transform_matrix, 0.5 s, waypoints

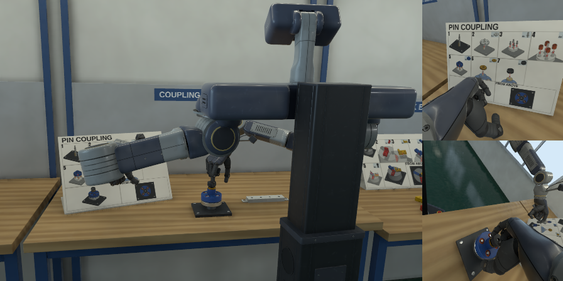R 446 93 118, 0 0 -100, -50 87 0, 38, tips 15 9 124, 18 80 126, 6 44 74, -10 40 66, -21 39 60. L 500 431 112, 37 -41 -84, -75 -67 0, 27, tips 16 -18 106, 16 -76 108, 6 -43 74, -10 -40 66, -22 -39 60. Base. Camera -818 458 548, 95 -25 -20, -25 -97 3
right matrix: -0.865 -0.502 -0.003 0.446 -0.502 0.865 -0.001 0.093 0.003 0.001 -1.000 0.118; gripper: 0.038; thumb: 0.015 0.009 0.124; index: 0.018 0.080 0.126; middle: 0.006 0.044 0.074; ring: -0.010 0.040 0.066; little: -0.021 0.039 0.060
left matrix: 0.557 -0.745 0.365 0.500 -0.622 -0.667 -0.411 0.431 0.550 0.002 -0.835 0.112; gripper: 0.027; thumb: 0.016 -0.018 0.106; index: 0.016 -0.076 0.108; middle: 0.006 -0.043 0.074; ring: -0.010 -0.040 0.066; little: -0.022 -0.039 0.060
base: 0.000 0.000 0.000

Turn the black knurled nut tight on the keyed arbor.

right matrix: -0.847 -0.532 0.005 0.460 -0.532 0.847 0.002 0.097 -0.005 -0.001 -1.000 0.117; gripper: 0.030; index: 0.014 0.084 0.125
left matrix: 0.558 -0.745 0.364 0.501 -0.621 -0.667 -0.412 0.432 0.550 0.004 -0.835 0.112; thumb: 0.016 -0.018 0.107; index: 0.016 -0.075 0.108; little: -0.021 -0.039 0.060
